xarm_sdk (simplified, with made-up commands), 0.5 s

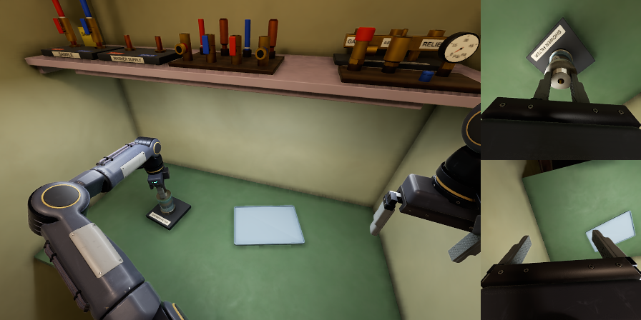R 356 -163 416, 0 0 -100, 0 100 0, 110. L 447 568 137, 0 0 -100, 79 62 0, 32. Base. Camera 52 38 741, 73 33 -60, 41 -91 0
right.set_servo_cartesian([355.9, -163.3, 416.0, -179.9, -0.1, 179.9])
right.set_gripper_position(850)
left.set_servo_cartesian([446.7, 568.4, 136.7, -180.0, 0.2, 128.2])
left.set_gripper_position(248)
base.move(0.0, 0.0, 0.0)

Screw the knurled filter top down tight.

right.set_servo_cartesian([355.9, -163.6, 415.9, -179.9, 0.0, 179.9])
left.set_servo_cartesian([445.9, 567.4, 136.3, -179.9, 0.2, 63.7])
left.set_gripper_position(199)
base.move(0.1, 0.0, 0.0)
